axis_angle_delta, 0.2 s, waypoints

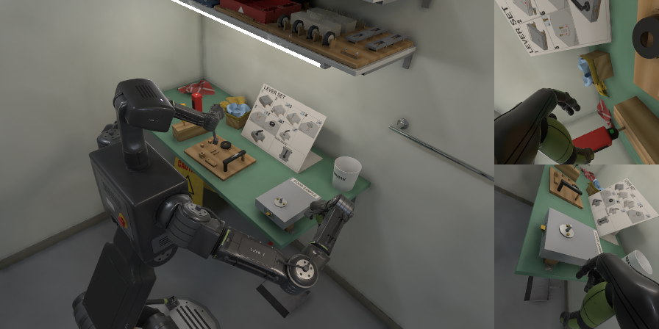R 538 -280 122, 1 0 -100, 44 90 1, 40, tips 15 9 125, 15 85 125, 6 44 74, -10 40 66, -21 39 59. L 634 512 175, 6 93 -35, -100 7 0, 65, tips 15 -7 125, 24 -87 126, 6 -87 125, -10 -40 66, -22 -39 59. Base. Camera -289 -797 1147, 52 58 -63, 76 -65 4

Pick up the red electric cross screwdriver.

right position: 0.0 0.0 -0.1; rotation: 0.42 0.90 0.14 0.1; gripper: 4.1; thumb: 0.0 0.0 0.0; index: 0.0 0.0 0.0; middle: 0.0 0.0 0.0; ring: 0.0 0.0 0.0; little: 0.0 0.0 0.0
left position: 0.6 4.9 0.2; rotation: 0.99 -0.12 0.00 4.8; gripper: 6.5; thumb: 0.0 0.0 0.0; index: 0.0 0.0 0.0; middle: 0.0 0.0 0.0; ring: 0.0 -0.1 -0.1; little: 0.1 0.0 -0.1
base: 0.0 0.0 0.0
